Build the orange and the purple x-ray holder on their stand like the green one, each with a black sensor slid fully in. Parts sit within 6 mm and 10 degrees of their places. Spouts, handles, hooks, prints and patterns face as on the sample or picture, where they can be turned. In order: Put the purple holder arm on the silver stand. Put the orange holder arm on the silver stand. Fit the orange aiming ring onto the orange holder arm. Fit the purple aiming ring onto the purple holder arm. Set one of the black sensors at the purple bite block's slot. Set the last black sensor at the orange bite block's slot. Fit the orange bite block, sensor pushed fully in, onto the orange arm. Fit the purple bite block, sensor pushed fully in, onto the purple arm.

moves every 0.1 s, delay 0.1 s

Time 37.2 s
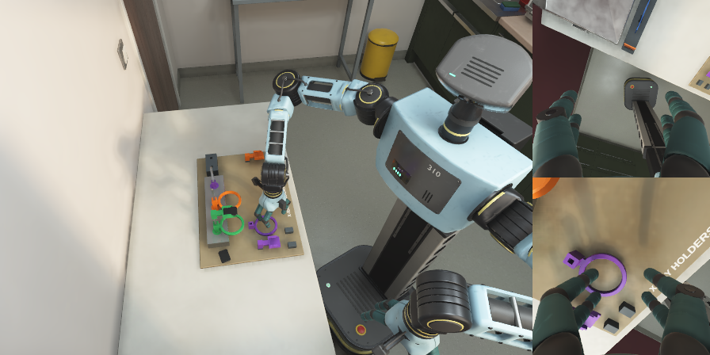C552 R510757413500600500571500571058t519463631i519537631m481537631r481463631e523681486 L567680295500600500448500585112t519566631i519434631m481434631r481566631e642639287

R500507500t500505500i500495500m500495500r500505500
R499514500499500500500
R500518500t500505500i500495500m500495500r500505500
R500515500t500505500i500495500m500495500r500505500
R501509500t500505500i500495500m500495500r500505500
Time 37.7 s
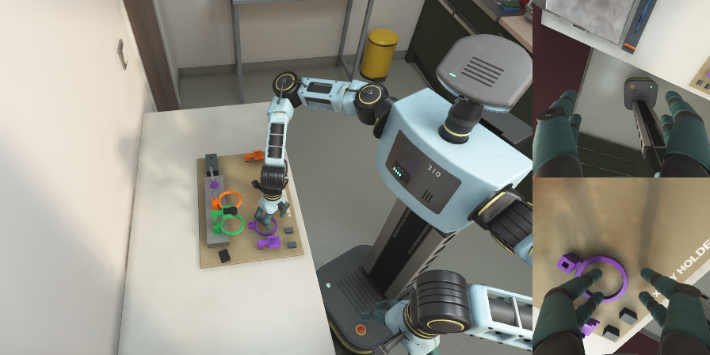C552 R509762413500600500571500571049t519468631i519533631m481533631r481467631e523682485 L567680295500600500448500585112t519566631i519434631m481434631r481566631e642639287

Rt500505500i500495500m500495500r500505500
R501501500t500505500i500495500m500495500r500505500
Rt500505500i500496500m500495500r500505500
Rt500505500i500495500m500495500r500505500
Rt500505500i500496500m500495500r500505500
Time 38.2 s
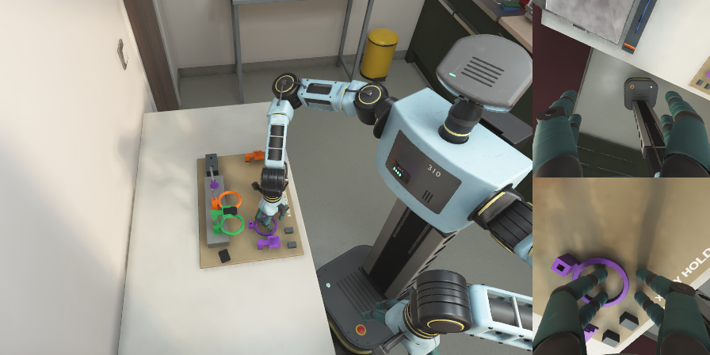C552 R509763413500600500571500571035t519476631i519527631m481526631r481474631e523683485 L567680295500600500448500585112t519566631i519434631m481434631r481566631e642639287

Rt500505500i500496500m500495500r500505500
Rt500505500i500496500m500495500r500505500
Rt500504500i500496500m500495500r500505500
Rt500504500i500496500m500495500r500505500
Rt500504500i500496500m500495500r500505500
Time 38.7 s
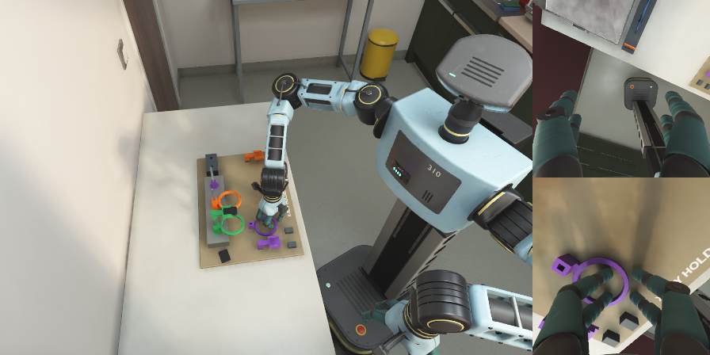C552 R509763413500600499571500571022t519483631i519521631m481519631r481481631e523683485 L567680295500600500448500585112t519566631i519434631m481434631r481566631e642639287

Rt500504500i500496500m500495500r500505500
Rt500504500i500496500m500495500r500505500
Rt500504500i500496500m500495500r500505500
Rt500504500i500496500m500495500r500505500
Rt500505500i500496500m500495500r500505500
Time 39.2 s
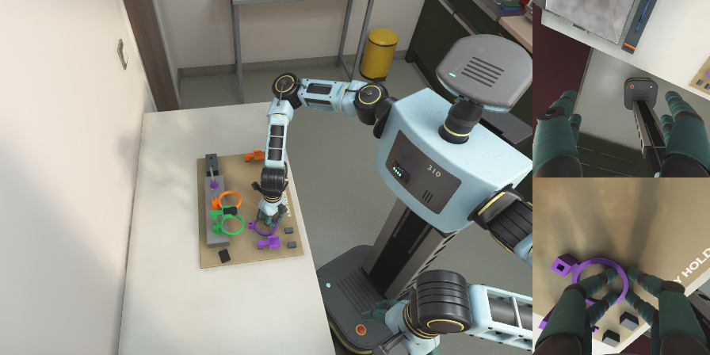C552 R509763413500600499571500571011t519488631i519515631m481513631r481487631e523683485 L567680295500600500448500585112t519566631i519434631m481434631r481566631e642639287

Rt500501500i500499500m500497499r500502499
Rt500502498i500497498m500494497r500505497
R499500507500506500500i500496498
R496500516500513500500t500502499i500497499r500504498
R493500527500523500500
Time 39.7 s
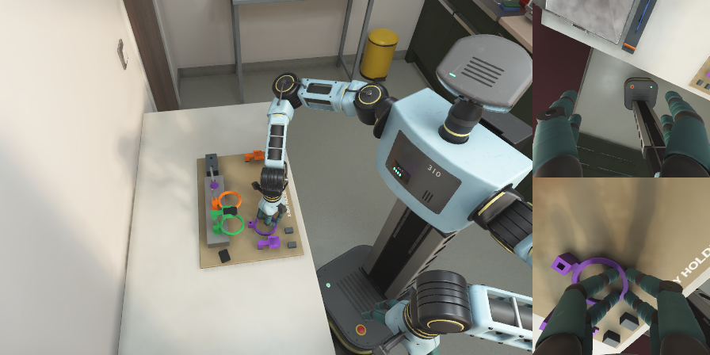C552 R509763414500600499573500569007t519490630i519512630m481511631r481490630e523683485 L567680295500600500448500585112t519566631i519434631m481434631r481566631e642639287

R490500537500530500500i500499500
R488500543500536500500m500496499
R487501545500537500500m500497499
R489501541501534500500
R491501534501528500500
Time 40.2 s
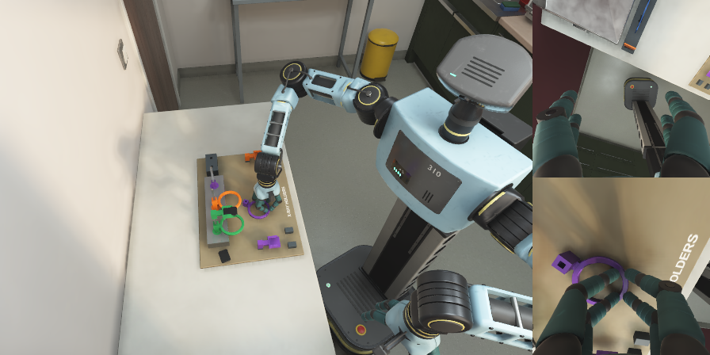C552 R504763429500600499595501530006t518490631i519512630m481510630r481490630e529679495 L567680295500600500448500585112t519566631i519434631m481434631r481566631e642639287

R494500523501519500500
hold
R499501505500504500500
R500501502
hold
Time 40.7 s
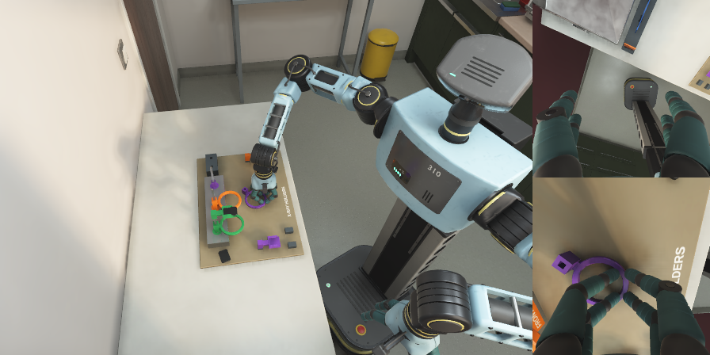C552 R502763436500600499600500509006t518490630i519512630m481510630r481491630e533676499 L567680295500600500448500585112t519566631i519434631m481434631r481566631e642639287

hold
R501500501m500498499r500501500
R500499500t500501500m500499500r500501500
Rt500498500i500502500m500502500r500498500
R500498500499500500500t500496500i500504500m500504500r500496500
R500489502499502500500t500491500i500508500m500507500r500493500
R497478507500506500500t500480500i500519500m500520500r500479500
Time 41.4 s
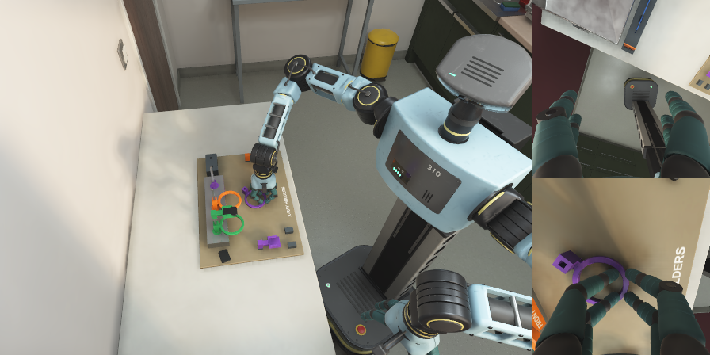C552 R502763436500600499600500509009t518489631i519514630m481512631r481489630e533676499 L567680295500600500448500585112t519566631i519434631m481434631r481566631e642639287

R486475522500517500500t500476501i500523501m500524501r500476501
R475477533500530500500i500517501r500480501
R461482525501541500500m500511500
R453486506501546500500i500504500
R456493488501540500500
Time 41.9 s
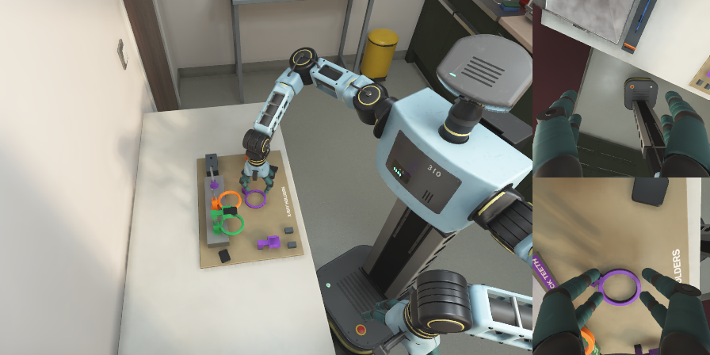C552 R495755444500600499598500480056t518463632i519536631m481536632r481465631e536672503 L567680295500600500448500585112t519566631i519434631m481434631r481566631e642639287

R466499481500530500500e477510476
R481501485500518500500r500499500
R492500492
hold
hold
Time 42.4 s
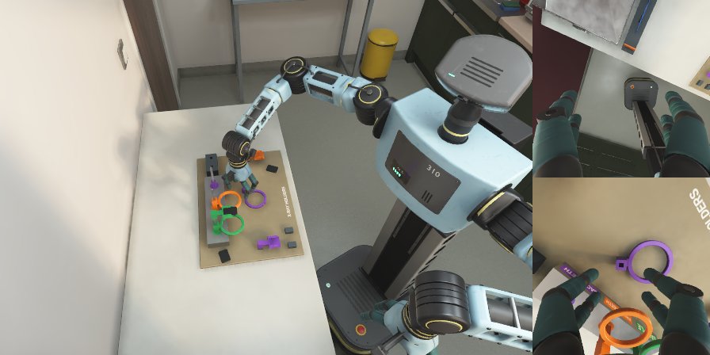C552 R481754439501600500582499443059t518463632i519537631m481537631r481463631e529676495 L567680295500600500448500585112t519566631i519434631m481434631r481566631e642639287

hold
hold
hold
R501510502500503500500t500506500i500494500m500494500r500506500
R502519504500506500500t500512500i500488500m500488500r500512500
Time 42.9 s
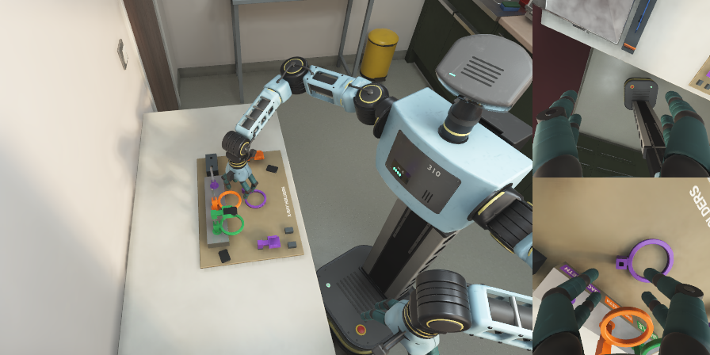C552 R481754439500600500582500443059t518463632i519537631m481537631r481463631e529676495 L567680295500600500448500585112t519566631i519434631m481434631r481566631e642639287

R502523504500506500500t500512500i500488500m500488500r500512500
R501520502t500513500i500488500m500488500r500512500
R501513501t500513500i500488500m500487500r500513500
R501506500t500512500i500488500m500487500r500513500
Rt500507500i500492500m500494500r500506500
